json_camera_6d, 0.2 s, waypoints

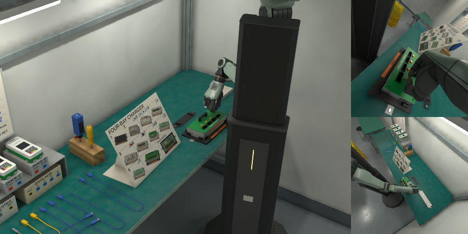R 215 -33 2602, -1 85 53, -59 42 -69, 0, tips 22 42 129, 25 66 131, 8 53 79, -14 51 70. Base. Camera 1428, 0 -85 -53
{"arm": {"position": [0.215, -0.033, 2.602], "rotation": [0.806, 0.321, -0.497, -0.592, 0.420, -0.689], "gripper": 0.000, "thumb": [0.022, 0.042, 0.129], "index": [0.025, 0.066, 0.131], "middle": [0.008, 0.053, 0.079], "ring": [-0.014, 0.051, 0.070]}, "base": [0.000, 0.000, 0.000]}

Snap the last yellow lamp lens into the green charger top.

{"arm": {"position": [0.214, -0.023, 2.603], "rotation": [0.809, 0.316, -0.497, -0.588, 0.412, -0.696], "gripper": 0.000, "thumb": [0.023, 0.045, 0.127], "index": [0.026, 0.063, 0.129], "middle": [0.008, 0.053, 0.079], "ring": [-0.014, 0.051, 0.070]}, "base": [0.001, 0.000, 0.000]}
